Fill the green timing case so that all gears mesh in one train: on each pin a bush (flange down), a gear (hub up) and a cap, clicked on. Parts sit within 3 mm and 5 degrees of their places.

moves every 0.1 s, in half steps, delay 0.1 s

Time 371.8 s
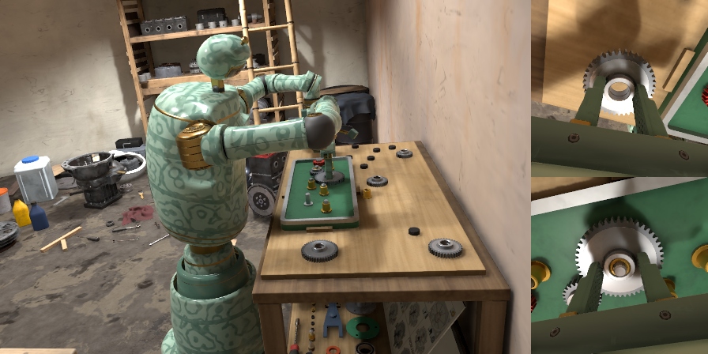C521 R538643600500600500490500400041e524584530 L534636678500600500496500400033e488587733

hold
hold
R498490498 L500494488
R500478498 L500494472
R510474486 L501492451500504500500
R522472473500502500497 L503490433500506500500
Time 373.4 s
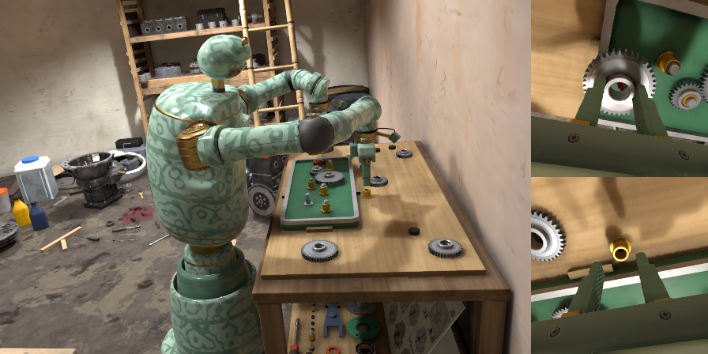C521 R563641573499600500487500401038e521581515 L537633645500600500486500401033e518582714

hold
hold
R498508500 L502496488
R498518500 L504496471
R498528498 L509496452500502500500
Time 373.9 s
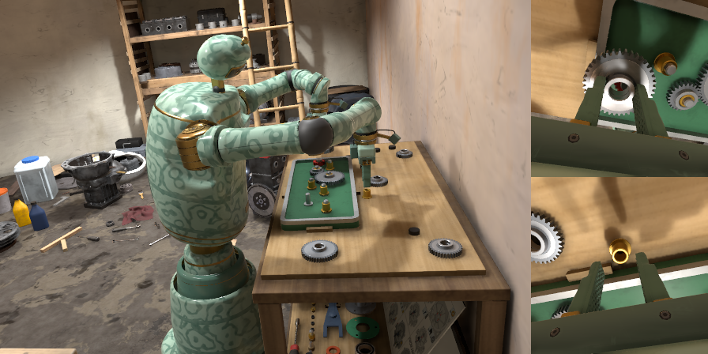C521 R563642573499600500487500401038e521582515 L537633643500600500486500401033e519582713

R498534498 L513496437500504500500
R498530498 L511500438
R498520498500500498462 L509504446500502498500
R498508500 L505512467
L502520488
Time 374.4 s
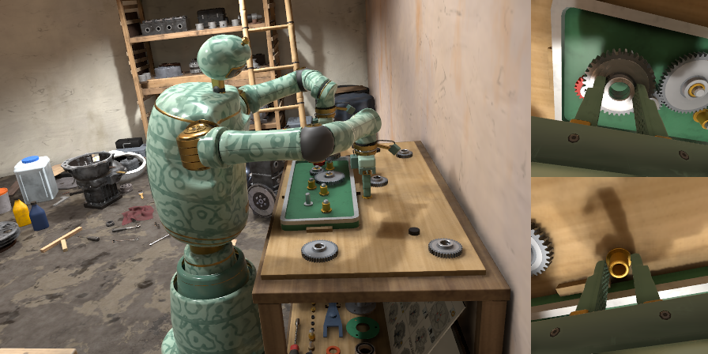C521 R563650572500600500487500401021e521587514 L541635628501600501484501401033e530581698

L500520498
L498514500
L498512500
R498498500 L498514500
R498488500 L498516500
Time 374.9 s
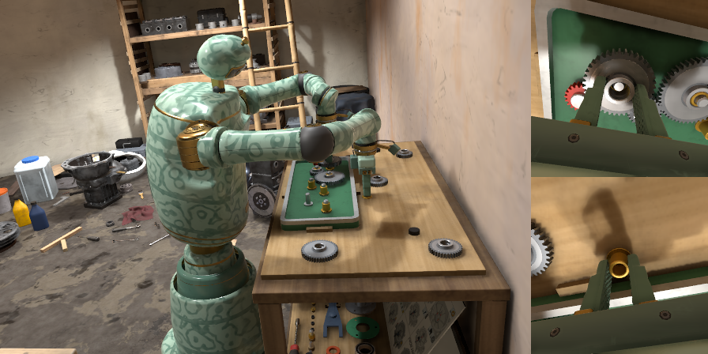C521 R563650572500600500487500401021e521587514 L541639627501600500484500401033e530584698

R500474500 L498522500
R502454500 L498528500
R502440500 L498536500500500502510
R502446500 L498540502500500502508
R500462500 L498538502
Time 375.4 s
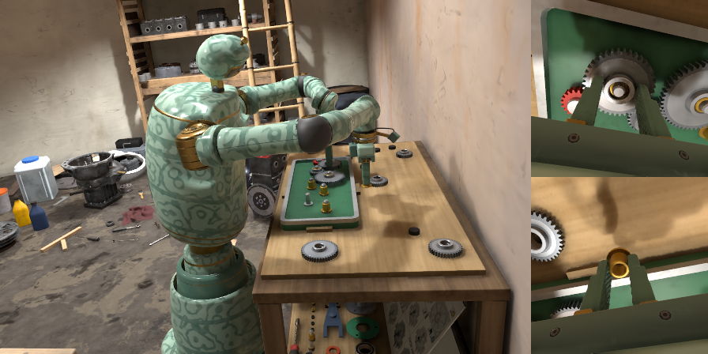C521 R563639572500600500487500401021e520581514 L541643627501600500484500401040e530586698

R500480500
hold
L498518502
L498510502
L498508502
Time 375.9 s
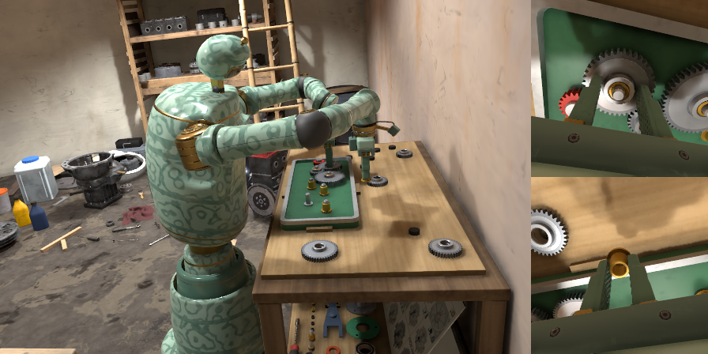C521 R563636572500600500487500401021e520578514 L541644627501600500484500401040e530587698

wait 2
R500498500
R498498500 L498506502
R490498497 L498494502
R477496495 L501482504
R456494490500498500500 L512472510
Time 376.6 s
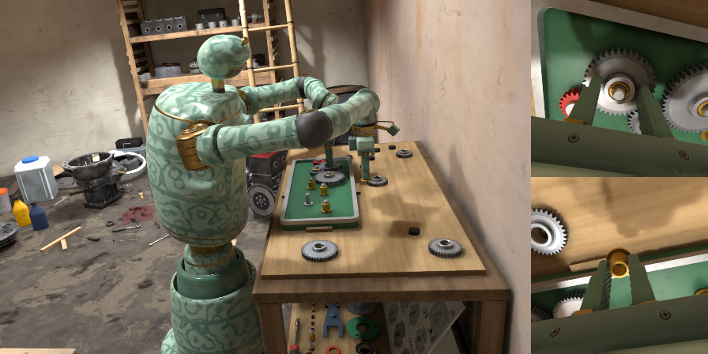C521 R562635572500600500487500401021e520578514 L541643627501600500484500401041e530586698

R437494485500496502500e482504458 L527472520500500500503
R424492478500494502500 L550480537500500498500
R414492476498492502500 L570486553499500496500
R408490477498492502500 L579492559499500494500
R408492477500494502500 L583496561499500494500
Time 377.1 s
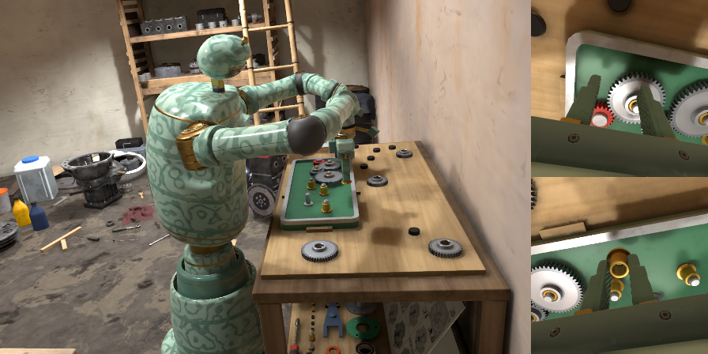C521 R542633567500600500493500400021e513577499 L554637637502600500484500401044e526585705

R416492480500494502500 L586498563499498494500
R431494482 L586498563499498492500
R450494487500498502500 L586500565499498492500
R467496493500498500500 L586500563501498492500
L588500562501498492500
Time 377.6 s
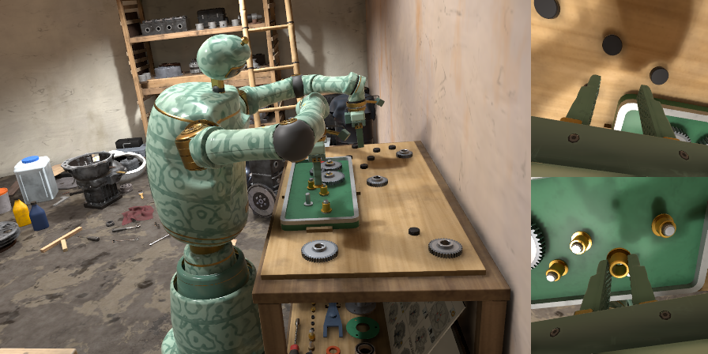C521 R524632562500600500497500400021e507576491 L577637655508600498485499401044e524588707

R496500499 L585502561499500492500
L585504561499500492500
L583508561501498492500
L574514554501498492500
L561522544
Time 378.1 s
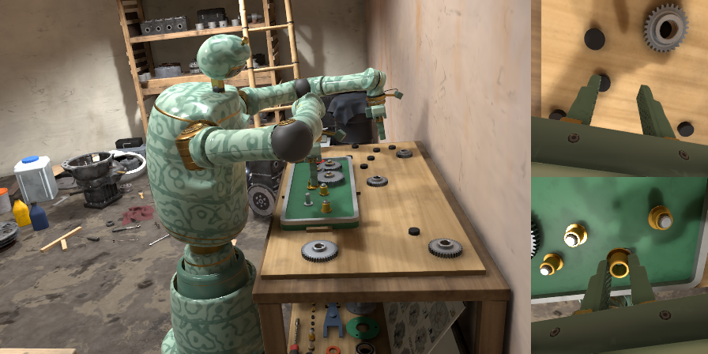C521 R523632561500600500497500400021e507577491 L601638672513599498487500401044e528591701

L540524527501500494500
L520522511
R498498500 L507514503
L502504502
hold
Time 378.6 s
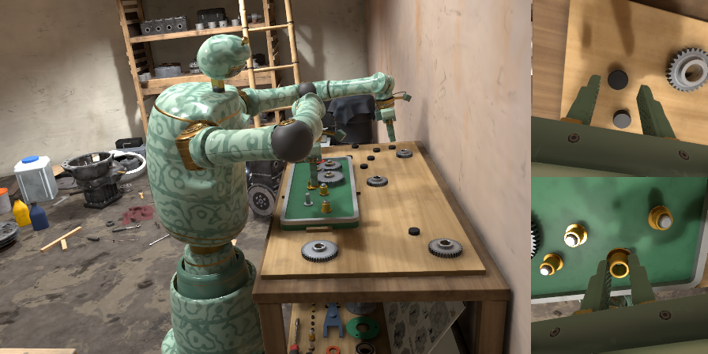C521 R523632561500600500497500400021e507577491 L608644678516599498487500401044e530594698

hold
R486500498 L500508498
R473502498 L500518500
R473510496 L500528500
R479516497 L500534500
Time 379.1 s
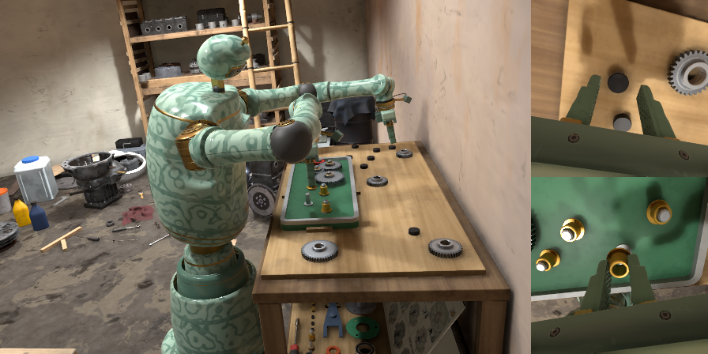C521 R520632561500600500497500400021e506577490 L608646678516599498487500401044e530595698

R488518500 L500530498
R494516501 L498520500500500500460
R498516500 L498508500500500500460
R500516498 L498500500500500500473
R500522500
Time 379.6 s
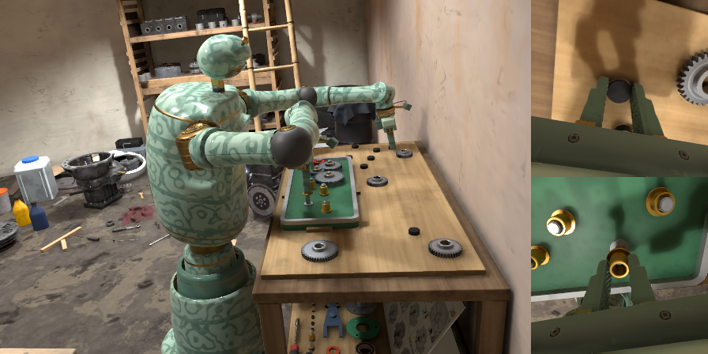C521 R517638561500600500497500400021e506580490 L609652678516599498487500401027e530598697

R498528500
R498528500
R498522500500500500510 L500498500
R500510500500500500508 L500488500
L498472498
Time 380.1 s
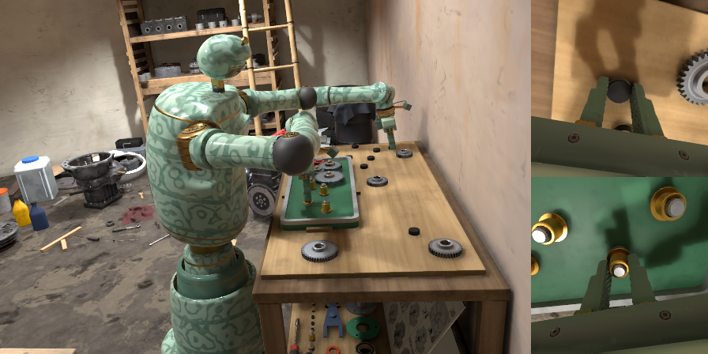C521 R517644561500600500497500400021e507584490 L609652678516599498487500401027e530598697

L493458493
R498496500 L486454486
R498484500 L474456473
R499470496 L460464457500502500500
R499464482500502500500 L445472441
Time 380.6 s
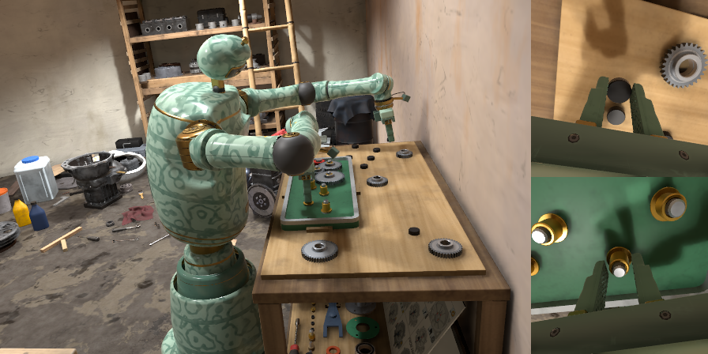C521 R517643561500600500497500400029e507583490 L606642674516599498487501401027e529594700

R499464464500506500522 L436480430498502502500
R499470436500514500500e446494449 L430486423498504502500
R499478411500522500500 L428492423
R499488397498528500500 L428494421498504502500
R501494391498532500500 L428496421
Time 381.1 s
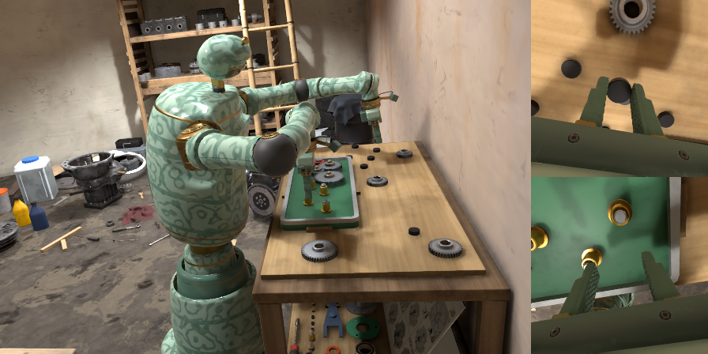C521 R517634544500600501484501401051e490580475 L587637653517599498484501401027e527591704

R500498389498534500500 L428496423500504502500
R500500389498534500500 L426496422
R500504389498534500500 L428496421500504500500
R501510391498532500500 L428496423498504500500
R501520405498526500500 L428496423
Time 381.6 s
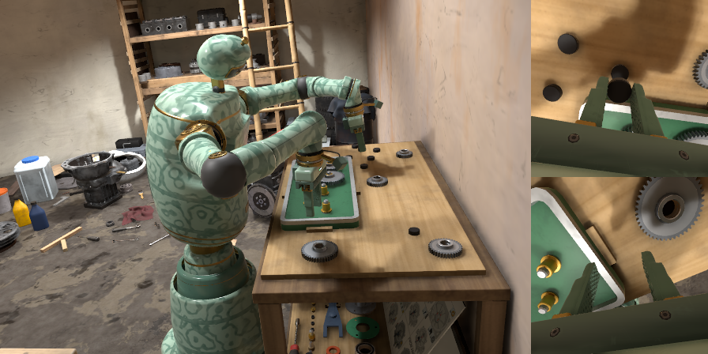C521 R518635514500600501454500411051e464584463 L568636632517599497480501402027e530587698

R499528423498520500500 L428496423500504502500
R499530452498514500500 L428496423
R501526476498508498500 L431496425
R499516492 L436496430498502500500
R500506498500502500500 L443496439
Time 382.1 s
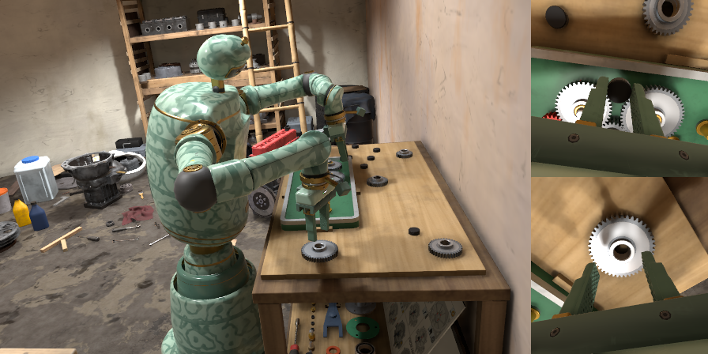C521 R518642499500600500442500419051e457587462 L549635610516599497478501402027e537581682

R500500500 L460496457
L476498473500502500500
L488500488
hold
hold
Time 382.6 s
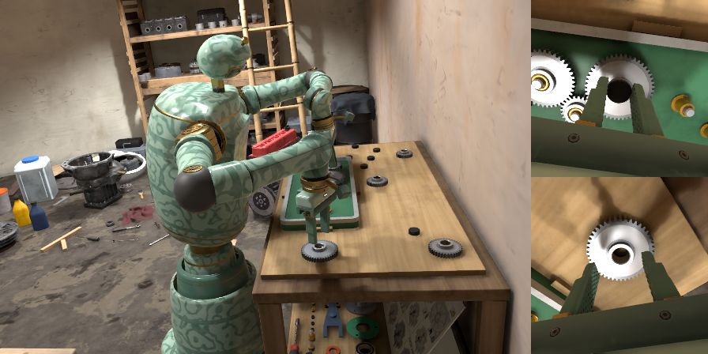C521 R518642499500600500441500419051e457587462 L541635602516599497477501403027e538579675

hold
hold
hold
L500498502
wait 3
L488502498
L477504497
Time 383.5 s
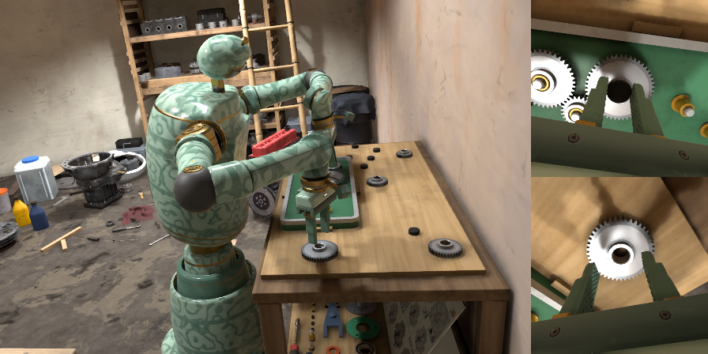C521 R518642499500600500441500419051e457587462 L541635602516599497477500403027e538579675

L479510497
L488516498
L494518499
L498516500
L500516500
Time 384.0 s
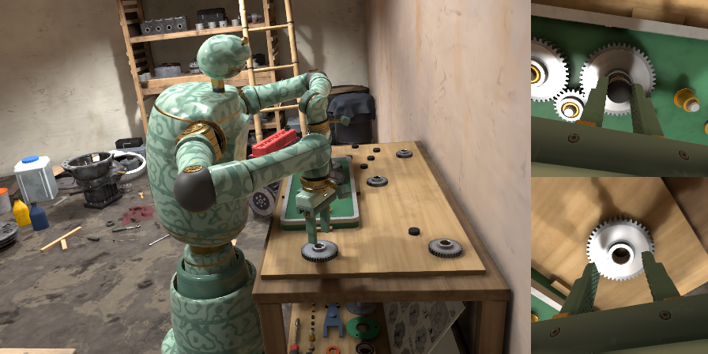C521 R519642499500600500441500419051e457587462 L538639601516599497477500403027e539581674

L500518500
L500520500e502524502
L500524500
hold
hold
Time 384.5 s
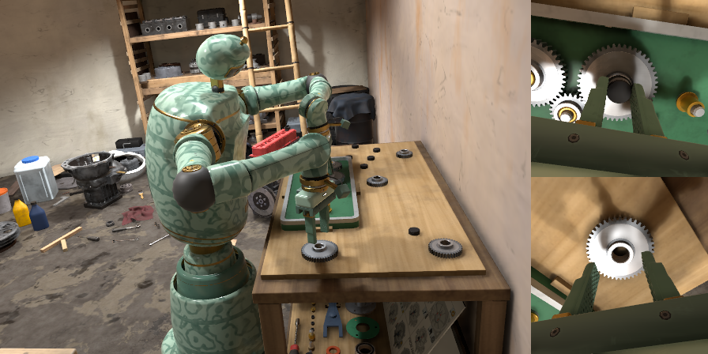C521 R518642499500600500441500419051e457587462 L538641601517598496477500403027e539583674

L498512502
L498506502
L498504502
L498504500500500502500
hold
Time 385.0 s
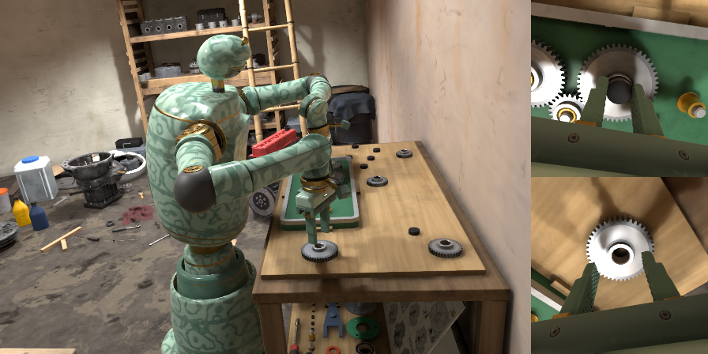C521 R518642499500600500441500419051e457587462 L538641601517599496477500403027e539583674

hold
L498500500
L496496503
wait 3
R496506501 L496498501500500502510
R496516501 L496500501500500500508
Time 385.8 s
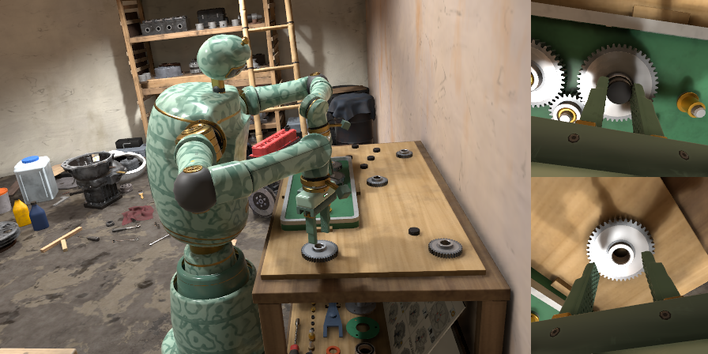C521 R519642499500600500441500419051e457587462 L538641601516599496477500403027e539583674

R496526501
R496532501
R498526500
R498516500500500500460 L500496502
R500508500500500500460 L500488502
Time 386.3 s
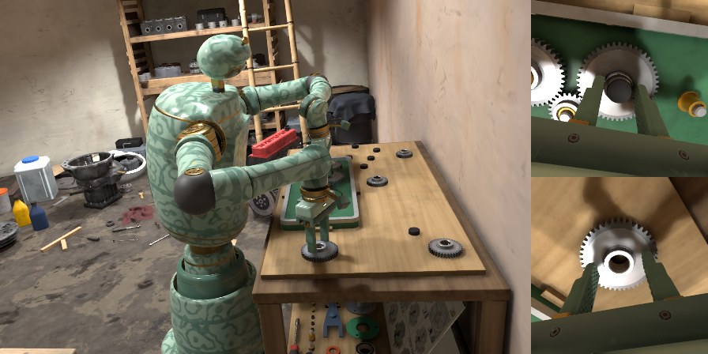C521 R518649499499600500441500419051e456589462 L537641601516599496477500403035e539583674

R500502500500500500460 L503478506
R500500500500500500490 L517474520500500502500
R500500500500500500490 L533478536501498504509
R500500500500500500490 L550484555501496504500
L560488570501496506500
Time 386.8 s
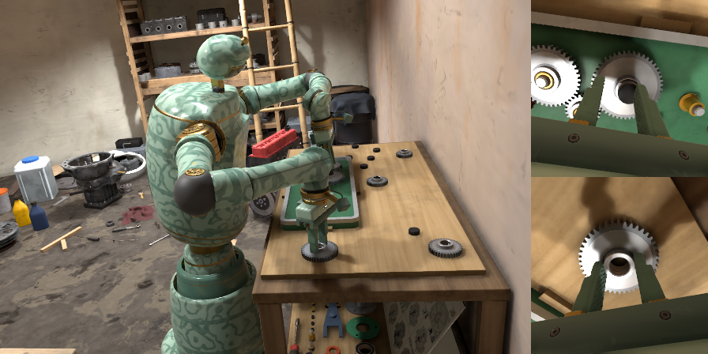C521 R518649499499600500441500419033e457589462 L541636605515599496477500403036e538580679

R500490500 L566492578503496506500
R500474500 L566496578503496506500e480520555
R500450500 L566498580501496506500
R500434502 L566500581501496508500
R498438502 L566500580503494508500
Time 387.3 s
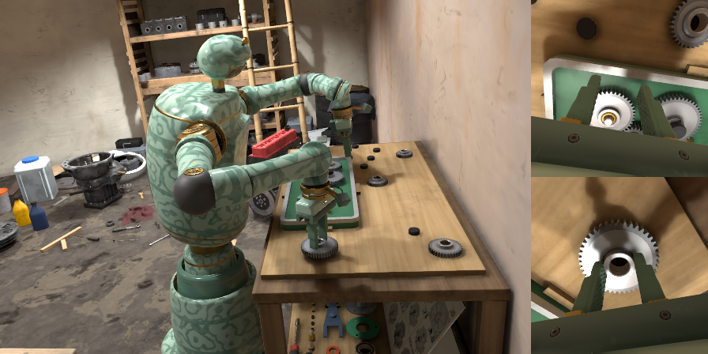C521 R518644498499600500441500419033e456588462 L559634626509600498481499402044e531584696

R500454500 L566504578503494506500
R500476500 L563510574503496506500
L560514570503496504500
L549522558502496502500
L537530545502498502500
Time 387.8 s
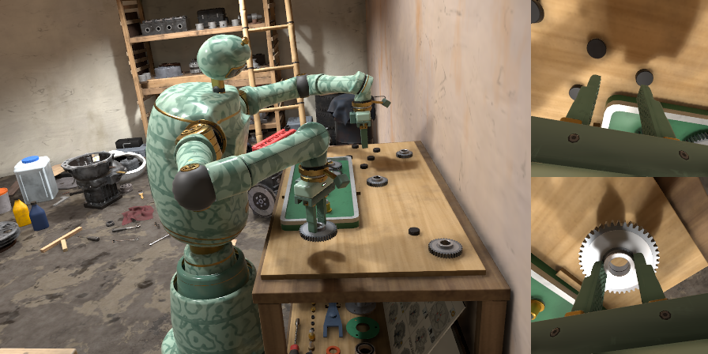C521 R518635499499600500441500419033e456586462 L577636648502600499485499401044e528587702

L522532527
L510528513
R498494500 L503514504500498500500
hold
hold
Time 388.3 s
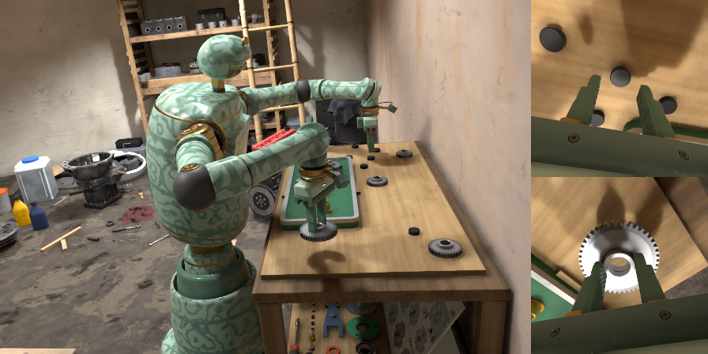C521 R518635499499600500441500419033e456586462 L582644655500600500487500401044e528591702

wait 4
L498498498
hold
L498500500
hold
hold
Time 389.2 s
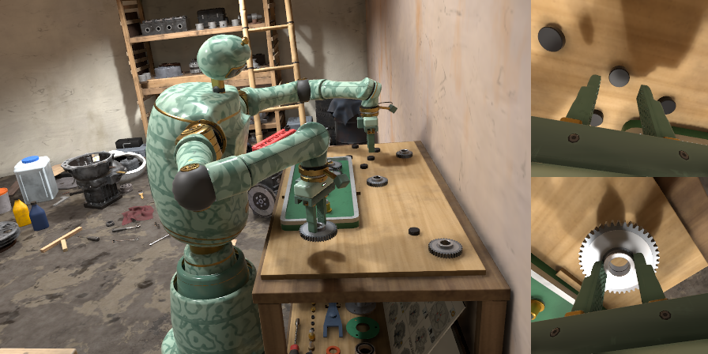C521 R518635499499600500441500419033e456586462 L582644654500600500487500401044e528591702

L496508501
L496518501
L498530502
L498536502
L498530500
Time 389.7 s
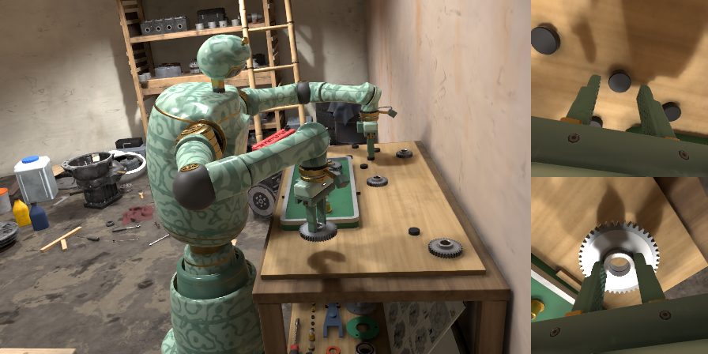C521 R518635499499600500441500419033e456586462 L582649654500600500487500401044e528593702

L498520500
L498510500
hold
hold
L498498500500500500460
L498498500500500500460
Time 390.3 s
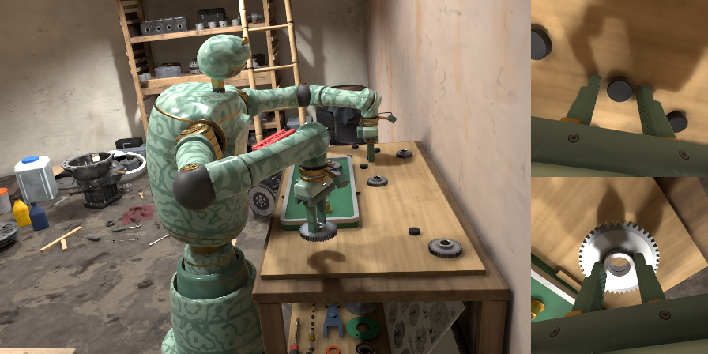C521 R518635499499600500441500419033e456586462 L582653654500600500487500401044e528596702

L500498500500500500461
hold
L498496500
L498486500
L498472500
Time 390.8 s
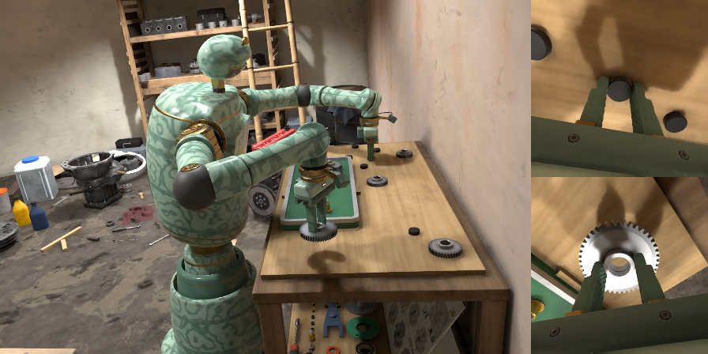C521 R518635499499600500441500419033e456586462 L582653654500600500487500401026e528596702

L492460497
L483452492500502500500
L467454480500504500500
L449462469500504500500
L434470459500504500500
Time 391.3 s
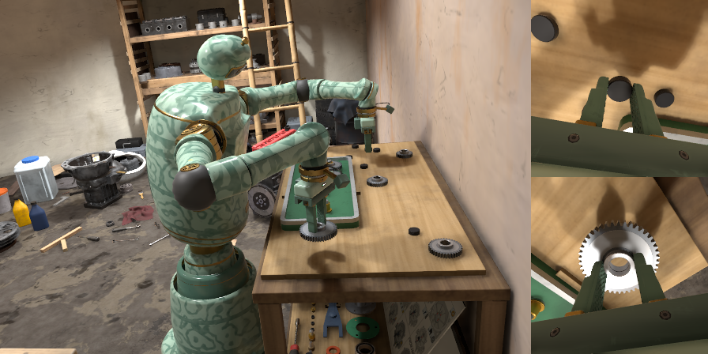C521 R518635499499600500441500419033e456586462 L578642652501600500486500401026e527590703

L420474451500506502500
L413480446500508502500
L413488446498508502500
L418490449498506502500
L429492456500504502500
